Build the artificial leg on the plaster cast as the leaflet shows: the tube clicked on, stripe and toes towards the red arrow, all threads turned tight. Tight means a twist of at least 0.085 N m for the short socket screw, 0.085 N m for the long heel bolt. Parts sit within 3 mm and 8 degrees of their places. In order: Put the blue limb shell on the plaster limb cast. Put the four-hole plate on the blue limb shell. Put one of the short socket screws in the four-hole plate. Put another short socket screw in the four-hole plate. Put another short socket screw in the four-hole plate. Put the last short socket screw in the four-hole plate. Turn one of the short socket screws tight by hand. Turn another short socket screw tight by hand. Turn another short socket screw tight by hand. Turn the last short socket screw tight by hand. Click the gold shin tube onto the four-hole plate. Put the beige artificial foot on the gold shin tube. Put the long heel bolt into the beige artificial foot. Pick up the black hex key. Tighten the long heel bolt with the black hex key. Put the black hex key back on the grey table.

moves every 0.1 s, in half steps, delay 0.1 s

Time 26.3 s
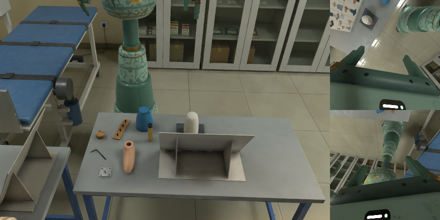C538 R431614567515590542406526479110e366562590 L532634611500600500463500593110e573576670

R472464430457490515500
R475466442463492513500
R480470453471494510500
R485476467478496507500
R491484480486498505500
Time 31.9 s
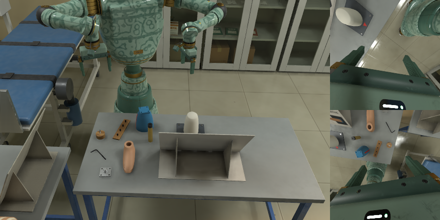C538 R423681547500600500407500464110e363629588 L532711611500600500463500593110e577651667

R500538500e498540494 L499538503e505538494
R500542500e498544494 L499542503e505542494
R498542501e497546492 L500542500e505544494
R499540503e497544492 L500540500e505542494
R499540503e497544492 L500540500e505542494
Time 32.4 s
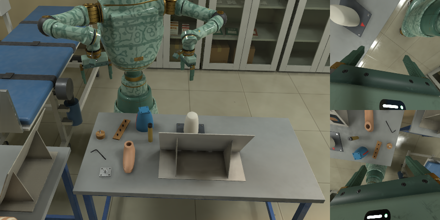C538 R423692546500600500407500464110e362641586 L532722611500600500463500593110e578661666

R498542501e497544492 L499542503e505542494
R500536500e497542492 L500538500e507538493
R500530500e499542491 L500530500e507536493
R499524503e498534494 L500522500e507528493
R499516503e499522496 L499516503e505518497
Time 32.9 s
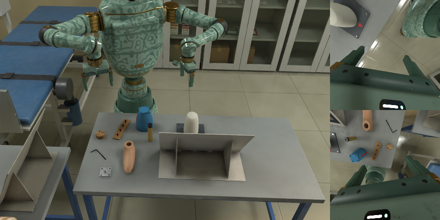C538 R423701547500600500407500464110e361652585 L532731610500600500463500593110e580672665

Re499510498
hold
L498502501
hold
hold
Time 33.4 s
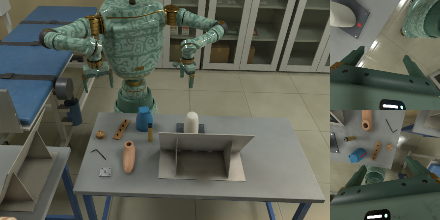C538 R423703547500600500407500464110e360655584 L532733611500600500463500593110e581674664

hold
L488500493500502500475
L475502481
L447508458500502500500
L420512439500504500500
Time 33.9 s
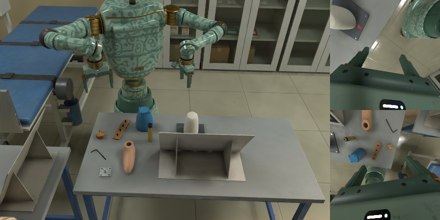C538 R423703547500600500407500464110e360655584 L530734609500600500464500593085e579674661

L399514426500506500500
L391514422500508500500
L388514424498510501500
L384514426497510499500
L382514430497508499500
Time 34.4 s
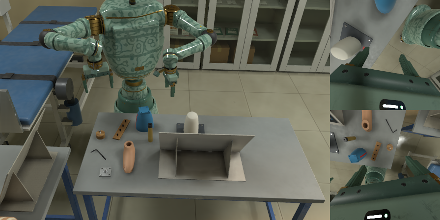C538 R423703547500600500407500464110e360655584 L505737590500600501470499595085e560677637

L381514436498508501500
L394520447498508501500
L413528460
L444530475496504501500
L470524489
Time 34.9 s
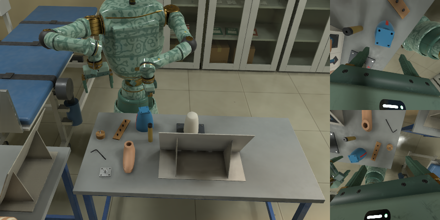C538 R423703547500600500407500464110e360655584 L478743575500600502476499597085e531681623

L491512497
hold
L500500500
hold
hold
L500506500
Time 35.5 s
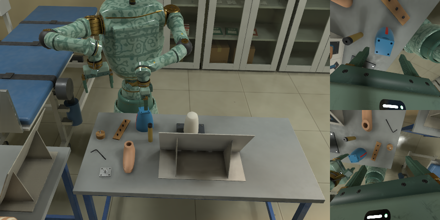C538 R423703547500600500407500464110e360655584 L474746573500600500477500597085e527683622

L498514497
L497526495500498500500
L496534493
L499536496
L499532498
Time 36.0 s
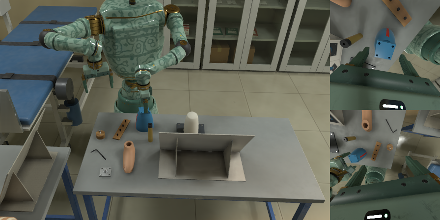C538 R423703547500600500407500464110e360655584 L473751572500600500476500597085e524686622

L498522501500500500500
L500514500
hold
hold
hold
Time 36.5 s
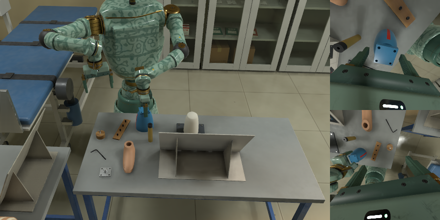C538 R423703547500600500407500464110e360655584 L473757572500600500476500597085e523689623

L500500500500500500460
L498500501500500500460
L499498503500500500460
L501498502500500500490
L500500500500500500490
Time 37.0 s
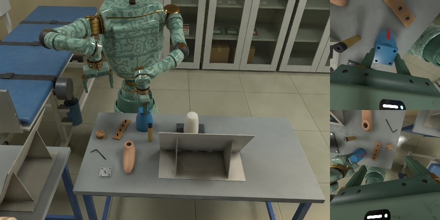C538 R423703547500600500407500464110e360655584 L473757572500600500476500597054e523689623

L500500500500500500490
hold
hold
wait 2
L501490502
L501478502
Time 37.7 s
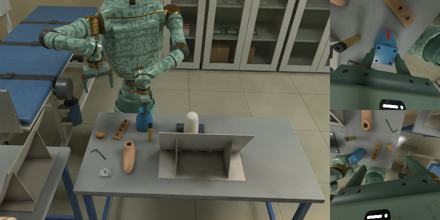C538 R423703547500600500407500464110e360655584 L473757572500600501476499597054e523689623

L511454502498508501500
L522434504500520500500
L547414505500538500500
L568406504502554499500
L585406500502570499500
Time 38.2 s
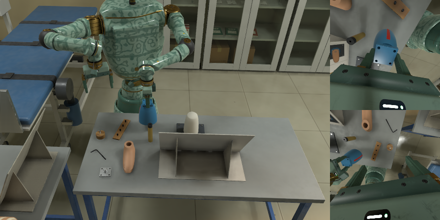C538 R423703547500600500407500464110e360655584 L480742573500600500495500600054e530683623

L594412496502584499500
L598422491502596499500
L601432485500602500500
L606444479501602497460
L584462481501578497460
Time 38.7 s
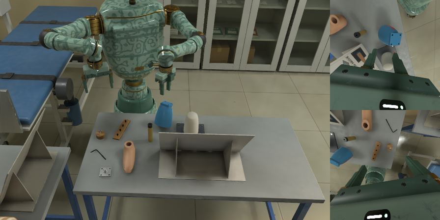C538 R423703547500600500407500464110e360655584 L505721570499600500569501572044e546675628

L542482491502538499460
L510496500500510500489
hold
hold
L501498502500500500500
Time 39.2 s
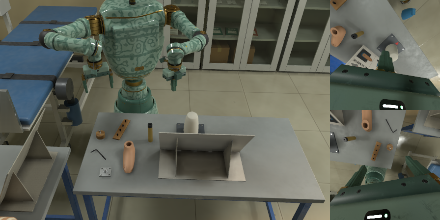C538 R423703547500600500407500464110e360655584 L513718568500600500585500552000e549675630

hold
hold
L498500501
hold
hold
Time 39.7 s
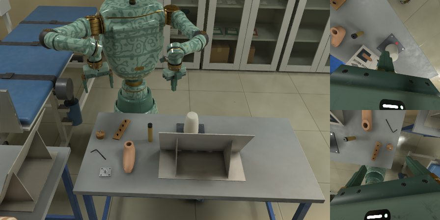C538 R423703547500600500407500464110e360655584 L513718568500600500585500552000e549675630

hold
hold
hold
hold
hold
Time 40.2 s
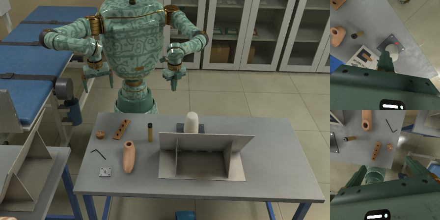C538 R423703547500600500407500464110e360655584 L513718568500600500585500552000e549675630

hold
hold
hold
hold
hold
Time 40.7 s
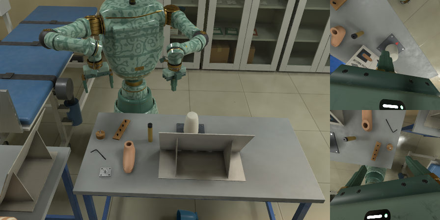C538 R423703547500600500407500464110e360655584 L513718568500600500585500552000e549675630

hold
hold
L506504508500496500540
L512510521500488500540
L526524545500474500540
L539538565500460500540
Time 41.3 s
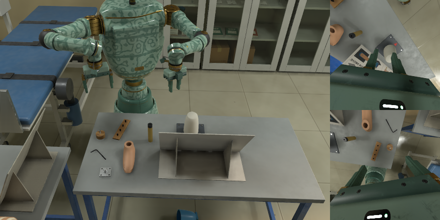C538 R423704547500600500407500464110e360655584 L514720571500600500582500557046e551675631

L550552580500442500540
L554560587501428502534
L555560588501416502500
L554560587501408502500
L551558582501402502500
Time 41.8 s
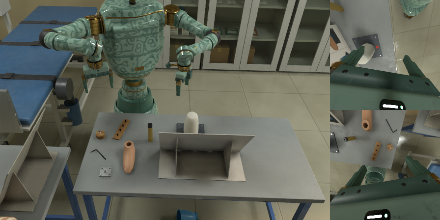C538 R423703547500600500407500464110e360655584 L527734592500600499535501594110e569680648

L550556577501402502500
L550556577501402502500
L550556577501404502500
L552560581501408502500
L552562583502414499500
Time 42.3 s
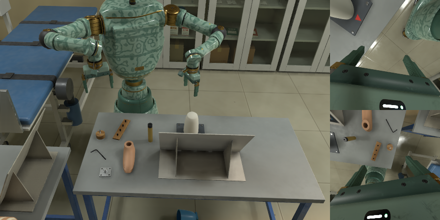C538 R423703547500600500407500464110e360655584 L541749612500600499450500587110e581683669

L544562586502426499500
L533556581500442500500
L521542566501460502500
L510526544501476502500
L503510522500488500500
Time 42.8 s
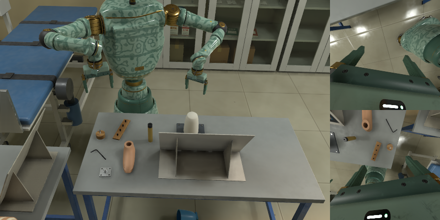C538 R423703547500600500407500464110e360655584 L550762632500600500412500548110e586685689

hold
hold
L500500500
hold
R503502501502498499500
R509506503501492494500
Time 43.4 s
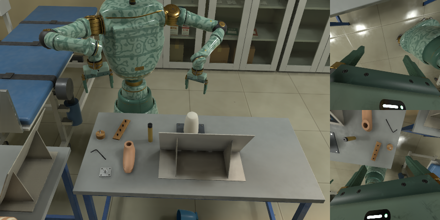C538 R423703547500600500407500464110e360655584 L550763633500600500411500545110e586685692

R522512507502484489500
R534516511503476483500e505506497
R548522513504468478500e507508496
R560524517504462471500e504518495
R572528524506460462500e507524493
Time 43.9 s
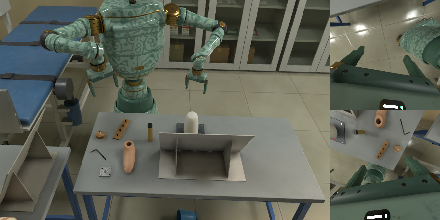C538 R432708549513599505417514446110e361657584 L550763633500600500411500545110e586685692

R584524528506458455500e504530495
R595516532502458446500e508528494
R602512532500462440500e507534496
R606500527497468432500e505536497
R606492520495478428500e503542498
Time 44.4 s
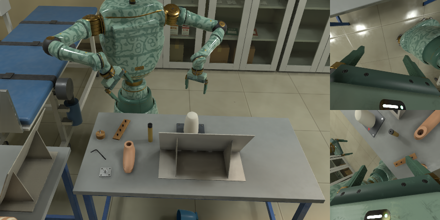C538 R455713557551584520455545423110e363664582 L550763633500600500411500545110e586685692

R600480509491490426500e500542500
R591474496488502429500e501544502
R576474477486516432500e502546503
R560478457486528440500e502546506
R542490437485540450500e502548506
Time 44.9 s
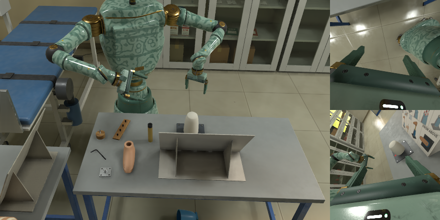C538 R479708556590542514487555418110e365674581 L550763633500600500411500545110e586685692

R522506425487548463500e503550508
R502528421489554476500e500546510
R485546421490556490500
R469566427494556502500e501542512
R458578434498554511500e499540513
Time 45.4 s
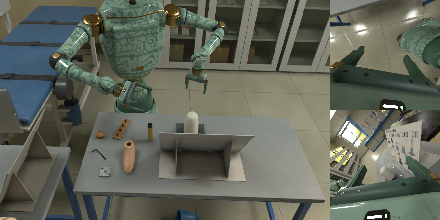C538 R482714537593520470464551422110e365685583 L550763633500600500411500545110e586685692

R450588447502548521500e499536513
R445590462502542525500e501532512
R445588477505534528500e500526510
R451580488506528527500e500524510
R458568495507522524500e500518507
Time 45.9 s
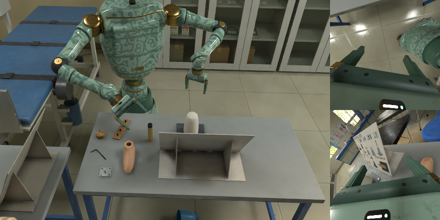C538 R469736527571537440430542442110e365694586 L550763633500600500411500545110e586685692

R467552501506516520500e502514506
R476538504506510515500e501510504
R485520503
R494508502501502504500
hold
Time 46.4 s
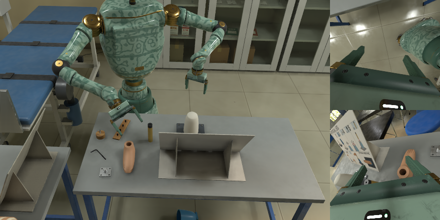C538 R462746527559548435419534451110e365697588 L550763633500600500411500545110e586685692

hold
R499500503500500500480
R496510505499504503500
R494522509500508507500
R491542518499518513500
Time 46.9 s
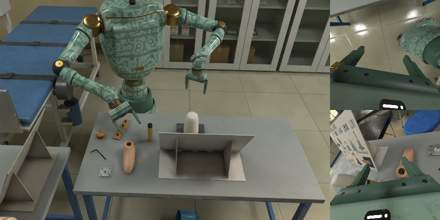C538 R462748527557549434418532453090e365698588 L550763633500600500411500545110e586685692

R485562525499528520500
R482572527498536526500
R481574522497540531500
R485572517497538531500
R488568511498534526500
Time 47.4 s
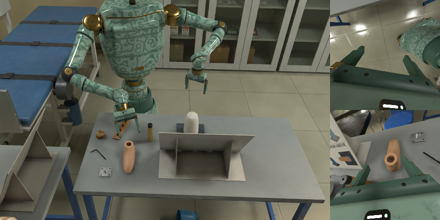C538 R458764533526556422403512477090e374709591 L550763633500600500411500545110e586685692

R491552504498526518500
R496534501499516513500
R498516501499508506500
hold
hold
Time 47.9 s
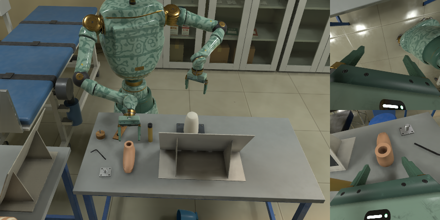C538 R457774533506557418400500493090e386718594 L550763633500600500411500545110e586685692

R500498500
hold
hold
hold
R499498498
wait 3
R501502494
R500508486
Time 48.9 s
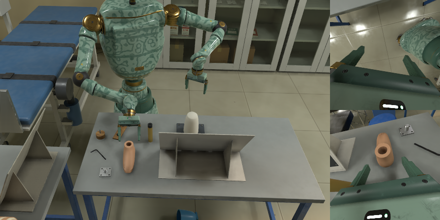C538 R457774533506557418400500493090e387718594 L550763633500600500411500545110e586685692

R502514474
R502520467
R501520466
R501520470
R501516473
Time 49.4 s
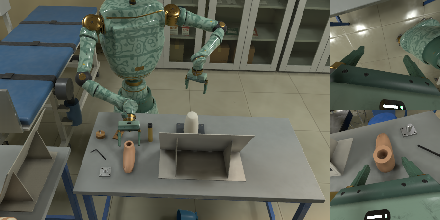C538 R457778526506557418400500493090e391717593 L550763633500600500411500545110e586685692

R500514476
R500510483
R500508490
hold
R499500498
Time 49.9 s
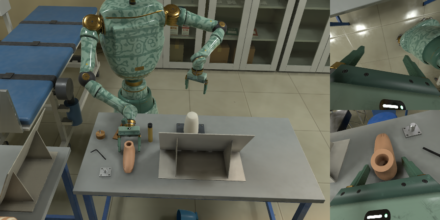C538 R458782521506557418400500493090e395717592 L550763633500600500411500545110e586685692

hold
R498498501500500500460
R498498501500500500460
R500498500500500500460
R500500500500500500490
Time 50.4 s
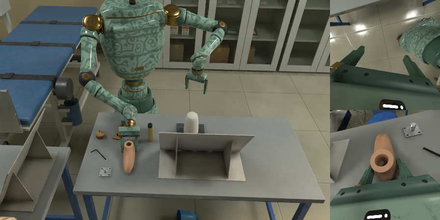C538 R457782521506557418400500493059e395717592 L550763633500600500411500545110e586685692

R501500502500500500490
R501500502500500500490
hold
hold
R498500501
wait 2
R500492500 L497516499498502501500
R500482500 L495538496497502502500
R500466500 L490568492495504506500
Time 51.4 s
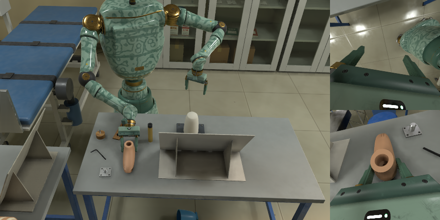C538 R458782521506558419400500493059e395717592 L550766633500600499411500546110e586686692

R500458500 L482592488490508510500
R500462500 L470606481486510512500
R500474500 L463610477483512514500
R500486500 L451608478477514516500
L442604482474516518500
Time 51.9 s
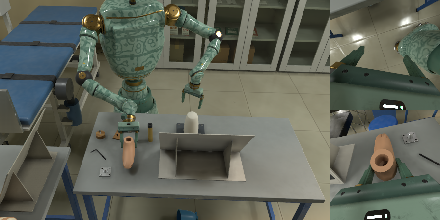C538 R457774521506558419400500493059e392715591 L543791628489599490415496553110e581698688

L428594491474516518500
L417586499474516518500
L403570510474514515500
L396554518477512513500
L392538523481510511500
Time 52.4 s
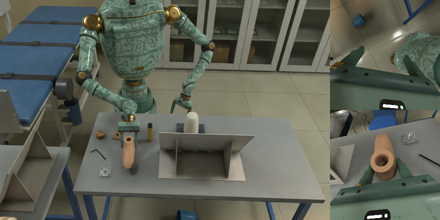C538 R458774520506558419400500493059e392714591 L522814628472592472424497565110e571715688

L395526523484508508500
L418514517489504505500
L446506513492502503500
L473502506
hold
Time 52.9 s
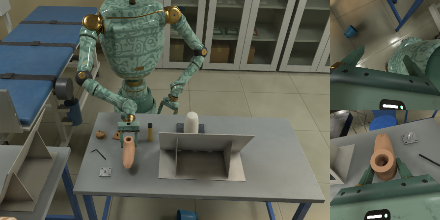C538 R458774520506558418400500493059e392714591 L502819632466587464428500569110e560726693

hold
hold
R499482513501504497500
R499464527502506492500e479494497
R499438544504512485500
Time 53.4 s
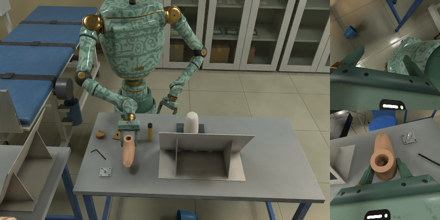C538 R457772522505558419400501494059e391714591 L501819632466587464428500569110e559727694

R498418557507516478500
R496408568509520474500
R488404571510522472500
R477406569510526469500
R464410568511528466500
